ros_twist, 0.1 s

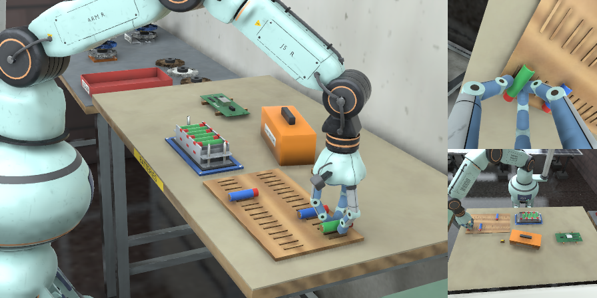R 443 -445 35, 1 0 -100, -1 100 0, 11, tips 0 -24 147, 5 6 146, -7 5 145. Base. Camera -205 -1324 629, 39 83 -39, 91 -42 2

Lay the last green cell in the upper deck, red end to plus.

twist: {linear: {x: -0.006, y: 0.029, z: 0.184}, angular: {x: 0.00, y: 0.00, z: 0.00}}
gripper: {position: 0.000}
thumb: {thumb_x: 0.000, thumb_y: 0.000, thumb_z: 0.000}
index: {index_x: 0.000, index_y: 0.000, index_z: 0.000}
middle: {middle_x: -0.010, middle_y: -0.003, middle_z: 0.006}
cmd_vel: {linear: {x: 0.000, y: 0.000}, angular: {z: 0.00}}
